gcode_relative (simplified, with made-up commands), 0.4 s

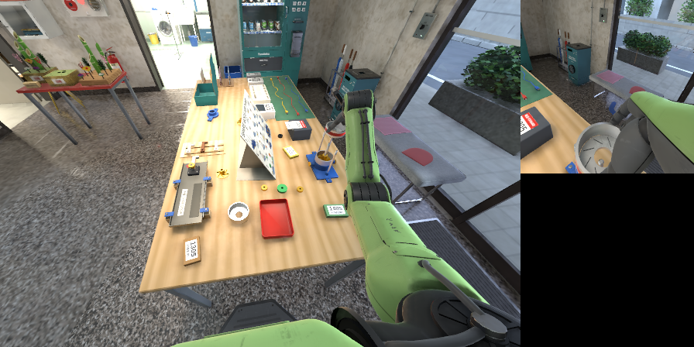R 712 -420 242, 40 18 -90, 41 -91 0, 53, tips 14 1 124, 15 93 126, 6 45 63, -10 43 55. Base. Head -8 48. Camera 129 -11 653, 66 -9 -74, -14 -99 0

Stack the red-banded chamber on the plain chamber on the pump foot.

G91 G1 X0.4 Y1.1 Z-23.9 A0.0 B0.0 C0.0 S37.3
